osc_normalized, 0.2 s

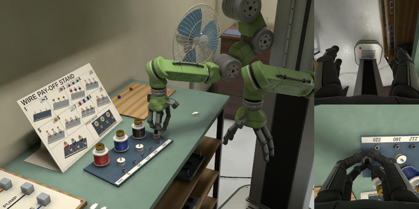R 400 -347 63, 0 0 -100, 99 12 0, 0, tips 18 -8 147, 18 7 147, -18 7 147, -18 -7 147. L 387 35 125, 0 0 -100, 0 -100 0, 126, tips 18 74 147, 18 -74 147, -18 -74 147, -18 74 147. Base. Camera 1255 439 748, -65 -61 -45, -67 74 -3

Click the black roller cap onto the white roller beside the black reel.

[0.002, 0.006, -0.028, 0.000, 0.000, 0.000, 1.00, 0.000, 0.141, -0.077, 0.000, -0.193, -0.121, 0.000, -0.190, -0.119, 0.000, 0.195, -0.120, 0.000, 0.000, 0.000, 0.000, 0.000, 0.000, -1.00, 0.000, 0.000, 0.000, 0.000, 0.000, 0.000, 0.000, 0.000, 0.000, 0.000, 0.000, 0.000, 0.000, 0.000, 0.000]
